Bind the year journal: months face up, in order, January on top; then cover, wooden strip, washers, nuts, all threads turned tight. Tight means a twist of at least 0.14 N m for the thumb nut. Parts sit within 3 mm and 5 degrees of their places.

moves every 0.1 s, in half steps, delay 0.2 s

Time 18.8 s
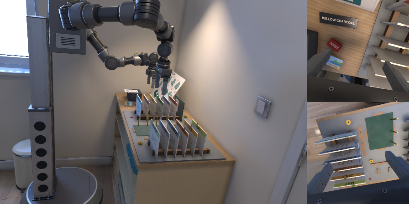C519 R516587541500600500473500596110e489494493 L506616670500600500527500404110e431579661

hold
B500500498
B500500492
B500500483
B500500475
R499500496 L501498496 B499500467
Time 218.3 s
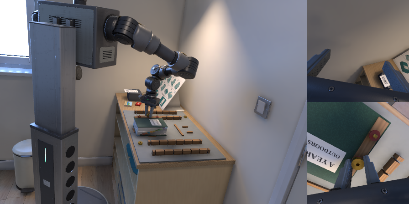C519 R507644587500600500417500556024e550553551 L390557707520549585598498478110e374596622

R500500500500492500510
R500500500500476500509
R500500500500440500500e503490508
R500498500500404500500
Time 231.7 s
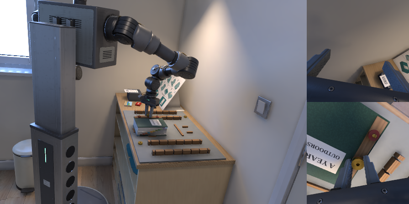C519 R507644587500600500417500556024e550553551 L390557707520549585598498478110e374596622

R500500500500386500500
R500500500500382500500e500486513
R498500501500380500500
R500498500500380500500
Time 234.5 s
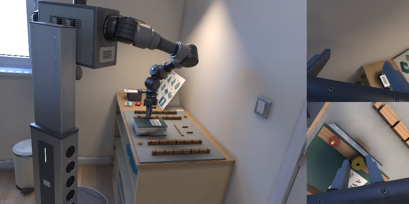C519 R507645587500600500535500594033e550539562 L390557707520549585598498478110e374596622

R500500500500594500500
R500500500500614500500
R500500500500618500500e499510492
R500500500500618500500
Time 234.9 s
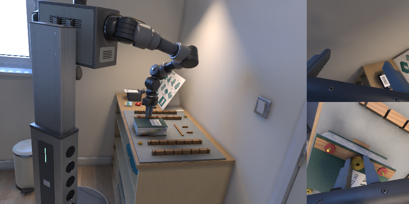C519 R507645587500600500568500574024e551540561 L390557707520549585598498478110e374596622

R500500500500618500500
R500500500500620500500
R500500500500618500500e500510494
R500500500500618500500
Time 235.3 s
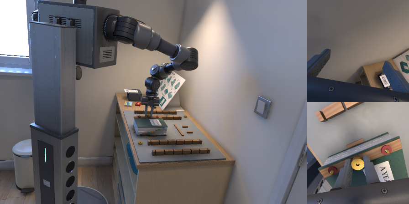C519 R507645587500600500600500495024e551543558 L390557707520549585598498478110e374596622

R500500500500618500500
R500500500500620500500
R500500500500618500500e499508492
R499500498500618500500
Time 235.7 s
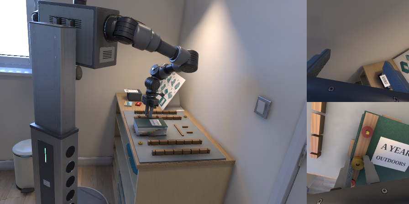C519 R507645587500600500560500420024e551546556 L390557707520549585598498478110e374596622

R499500498500620500500
R497500499500622500500
R499500498500622500500e500510494
R499500498500620500500
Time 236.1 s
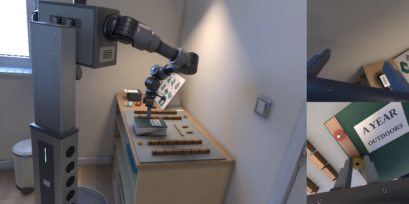C519 R507645587500600500478500402025e550548554 L390557707520549585598498478110e374596622

R499500496500616500500
R499500496501592502500
R497500497501560502500
R497500497498532501500
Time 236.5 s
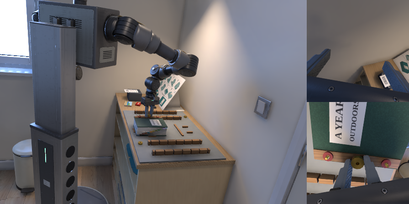C519 R507645588501600500411501454025e550551553 L390558707520549585598498478110e374596622

R495500498498512501500
hold
hold
R495500498501528502500
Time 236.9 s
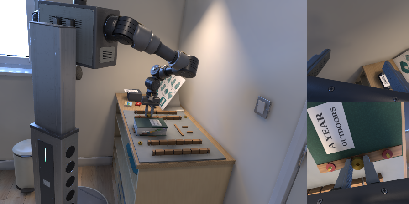C519 R507645587501600500402500482023e550552552 L390557707520549585598498478110e374596622

R496500499501558502500e499500498
R496500499500572500500
R496500499500578500500
R496500499501576502500
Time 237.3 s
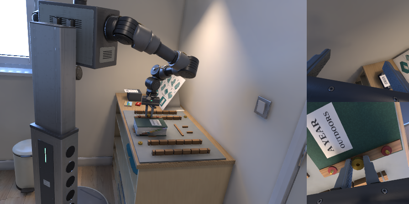C519 R507645587500600500400500501024e550552551 L390557707520549585598498478110e374596622

R496500499501570502500
R496500499500546500500
hold
hold
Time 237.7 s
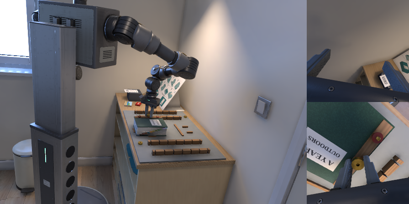C519 R507645587500600500415500553024e550553550 L390557707520549585598498478110e374596622

hold
R498500501501498502515
hold
hold
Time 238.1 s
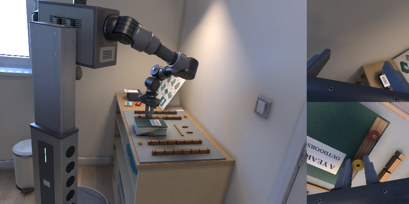C519 R507645587501600500419500559023e549554550 L390557707520549585598498478110e374596622

hold
R500486500
R500464500e508472512
R499454492503490503500e517458500
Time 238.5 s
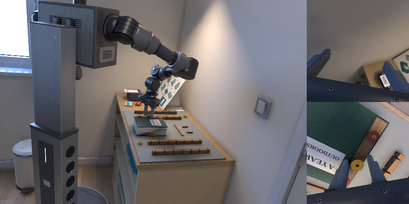C519 R507645587500600500419500559038e550554550 L390557707520549585598498478110e374596622

R500462477507468508500e525466462
R501474460510448511500
R499484443512436511500
R497494431512426509500
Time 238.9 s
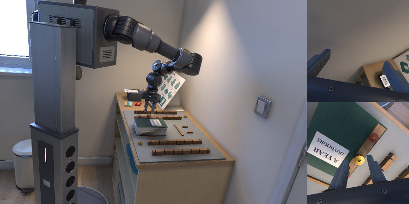C519 R506637585497600503413496550038e553547547 L390558708520549585598498478110e374596622

R492498424510420505500
R489502419506418500500
R485508414505416496500
R483514410505412496500
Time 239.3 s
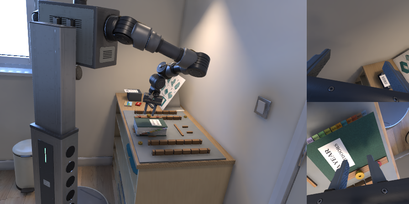C519 R506635569488599507401488491038e558544529 L390557707520549585598498478110e374596622

R485518410504414494500e497500450
R486526412504416492500e494506460
R485534416503418490500
R485542422500426489500
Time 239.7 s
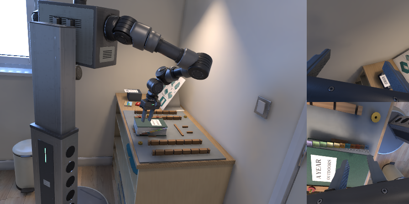C519 R502638550489599502426493433038e558544517 L390557707520549585598498478110e374596622

R486550429500432487500
R488556441500440489500
R489554451502452493500
R495538468502468495500
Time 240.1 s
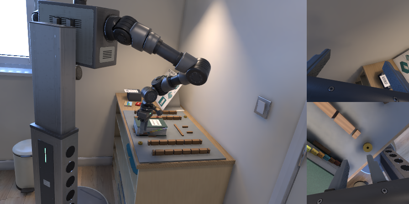C519 R499648534497600499470498405038e555549509 L390557707520549585598498478110e374596622

R499516485503484497500
hold
hold
hold
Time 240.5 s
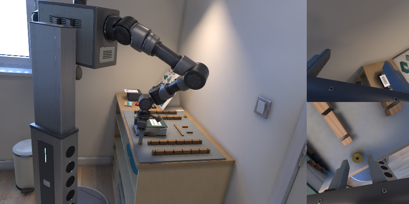C519 R498655528500600500490500401038e552553503 L390557707520549585598498478110e374596622

hold
R498520501
R496538501
R496538501
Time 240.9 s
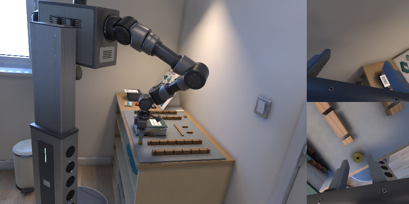C519 R498655528500600500489500401038e552552503 L390557707520549585598498478110e374596622

R499524503
R500512500
hold
hold
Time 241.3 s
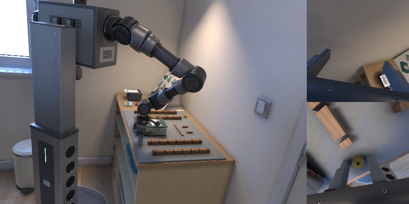C519 R498662528500600500489500401038e550557504 L390557707520549585598498478110e374596622

hold
R501500502500500500462
hold
hold
hold
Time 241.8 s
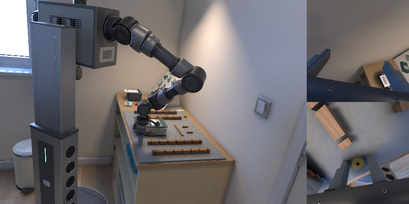C519 R498662528500600500489500401034e550557504 L390557707520549585598498478110e374596622

hold
hold
R499492498
R499478498
R500462500
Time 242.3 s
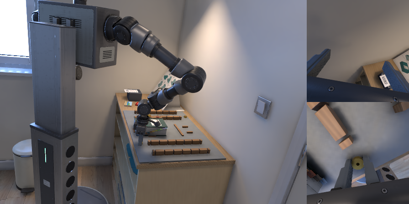C519 R498662528500600500490500401023e550557504 L390557707520549585598498478110e374596622

R500450500
R498446507501488502500
R497450522506464504500e515470505
R496456535508440506500e513474512
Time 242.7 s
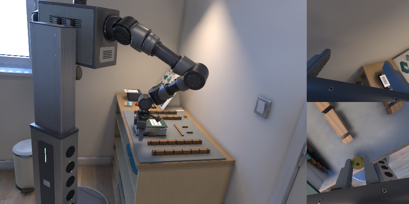C519 R498653528500600500491500400023e552553503 L390557707520549585598498478110e374596622

R494464544509422507500e510482518
R494468555511410507500e509488526
R492476560511402507500e511496537
R490482563511398507500e507502550
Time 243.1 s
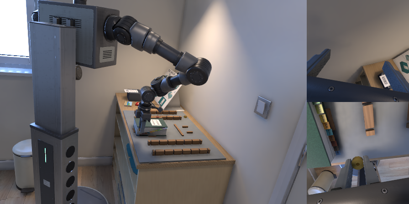C519 R497644536494600505538507408023e555548505 L390557707520549585598498478110e374596622

R491488565511392507500e506504559
R494490566510392505500
R494492566512390504500
R492492562514392504500
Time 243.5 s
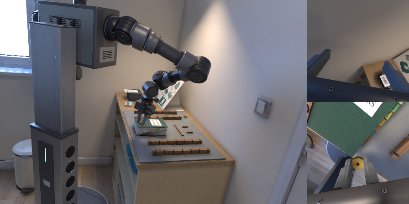C519 R495641550485599505591516462023e556548515 L390557707520549585598498478110e374596622

R493490560513392502500
R495490557513392500500e494500579
R496488554515392499500e492496575
R495488553515392499500e491494571
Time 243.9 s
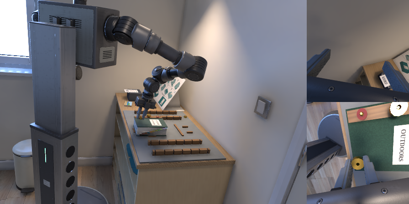C519 R494639563480598500589518541023e556549530 L390557707520549585598498479110e374596622

R496488548516392497500e488494568
R496488544515394495500
R497488539514396493500
R497486533514398491500e485480567
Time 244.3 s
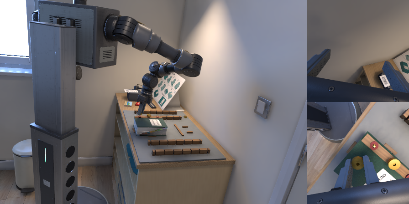C519 R493637573483598496541511591023e553548545 L390557707520549585598498479110e374596622

R497486529513404489500e487474564
R498488524511416488500e483470565
R500490517508430487500e480468564
R500492511505452490500e486480543
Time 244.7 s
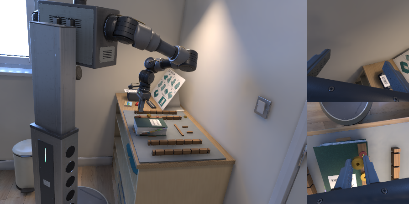C519 R492634581492600497467500594023e550545559 L390557707520549585598498479110e374596622

R499500503502478495500e491496518
R500504500
hold
hold
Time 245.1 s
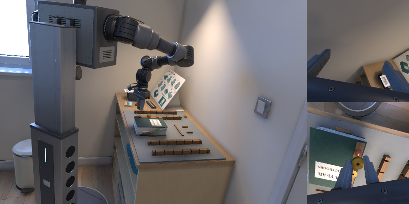C519 R492633583500600500435500576023e546541568 L390557707520549585598498478110e374596622

hold
hold
R501520502
R503540503
